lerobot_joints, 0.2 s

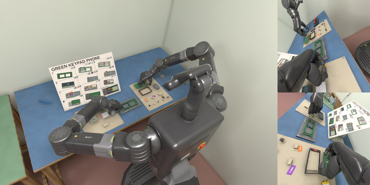R joints -66 147 32 87 -10 26 100, 516 -179 46, 0 0 -100, 35 93 0, 13, tips 17 28 106, 18 67 108, 6 44 74, -10 40 66, -22 39 60. L joints 74 51 -91 107 92 -46 -29, 412 120 21, -2 0 -100, -21 98 0, 0, tips 17 -36 106, 19 -55 108, 6 -44 66, -10 -41 59, -22 -41 53. Torso joints 295. Base. Camera -212 437 1015, 53 -41 -74, -54 -84 9
{"right_j1.pos": -66.3, "right_j2.pos": 146.7, "right_j3.pos": 31.9, "right_j4.pos": 86.8, "right_j5.pos": -10.2, "right_j6.pos": 26.2, "right_j7.pos": 100.5, "right_grip.pos": 13, "right_thumb_x.pos": 16.8, "right_thumb_y.pos": 27.5, "right_thumb_z.pos": 106.0, "right_index_x.pos": 17.7, "right_index_y.pos": 66.6, "right_index_z.pos": 108.0, "right_middle_x.pos": 6.0, "right_middle_y.pos": 43.5, "right_middle_z.pos": 74.4, "right_ring_x.pos": -9.7, "right_ring_y.pos": 40.0, "right_ring_z.pos": 66.3, "right_little_x.pos": -21.6, "right_little_y.pos": 39.0, "right_little_z.pos": 60.0, "left_j1.pos": 73.9, "left_j2.pos": 50.8, "left_j3.pos": -90.9, "left_j4.pos": 106.9, "left_j5.pos": 92.3, "left_j6.pos": -45.6, "left_j7.pos": -28.9, "left_grip.pos": 0, "left_thumb_x.pos": 17.4, "left_thumb_y.pos": -36.0, "left_thumb_z.pos": 106.0, "left_index_x.pos": 19.2, "left_index_y.pos": -54.8, "left_index_z.pos": 107.7, "left_middle_x.pos": 6.2, "left_middle_y.pos": -44.4, "left_middle_z.pos": 66.3, "left_ring_x.pos": -10.2, "left_ring_y.pos": -41.1, "left_ring_z.pos": 58.9, "left_little_x.pos": -21.6, "left_little_y.pos": -41.1, "left_little_z.pos": 53.4, "t1.pos": 294.5, "forward.pos": 0.0, "left.pos": 0.0, "turn_left.pos": 0.0}

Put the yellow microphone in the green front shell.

{"right_j1.pos": -66.5, "right_j2.pos": 146.7, "right_j3.pos": 31.9, "right_j4.pos": 86.6, "right_j5.pos": -10.2, "right_j6.pos": 26.2, "right_j7.pos": 100.4, "right_grip.pos": 13, "right_thumb_x.pos": 16.8, "right_thumb_y.pos": 27.2, "right_thumb_z.pos": 106.3, "right_index_x.pos": 17.7, "right_index_y.pos": 66.7, "right_index_z.pos": 108.0, "right_middle_x.pos": 6.0, "right_middle_y.pos": 43.6, "right_middle_z.pos": 74.6, "right_ring_x.pos": -9.8, "right_ring_y.pos": 40.1, "right_ring_z.pos": 65.5, "right_little_x.pos": -21.4, "right_little_y.pos": 39.0, "right_little_z.pos": 60.1, "left_j1.pos": 75.2, "left_j2.pos": 43.7, "left_j3.pos": -91.1, "left_j4.pos": 103.6, "left_j5.pos": 91.7, "left_j6.pos": -46.7, "left_j7.pos": -26.8, "left_grip.pos": 0, "left_thumb_x.pos": 17.7, "left_thumb_y.pos": -39.0, "left_thumb_z.pos": 104.7, "left_index_x.pos": 19.7, "left_index_y.pos": -51.9, "left_index_z.pos": 105.9, "left_middle_x.pos": 6.1, "left_middle_y.pos": -44.4, "left_middle_z.pos": 66.2, "left_ring_x.pos": -10.4, "left_ring_y.pos": -41.4, "left_ring_z.pos": 58.8, "left_little_x.pos": -20.8, "left_little_y.pos": -40.2, "left_little_z.pos": 54.0, "t1.pos": 295.1, "forward.pos": 0.1, "left.pos": -0.2, "turn_left.pos": 0.0}
